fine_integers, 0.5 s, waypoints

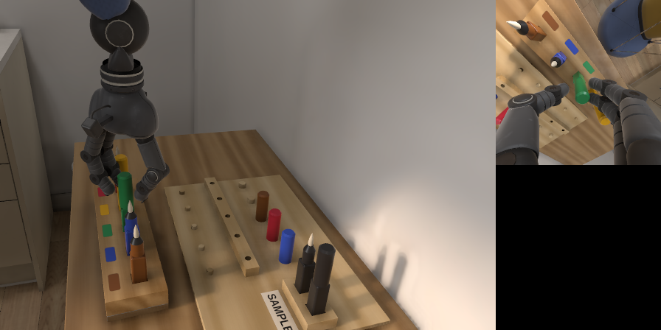R 598 -21 133, -4 7 -100, -87 49 7, 33, tips 0 -28 177, 15 27 178, -15 27 178. Camera 718 -651 517, 11 87 -47, 99 -9 6
59829,-2075,13342,-15863,27079,1309,3286,0,-2809,17651,1517,2705,17793,-1517,2749,17818

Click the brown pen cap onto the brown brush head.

59866,-2087,18260,-15865,27079,1310,3296,0,-2763,17587,1517,2614,17761,-1517,2735,17824
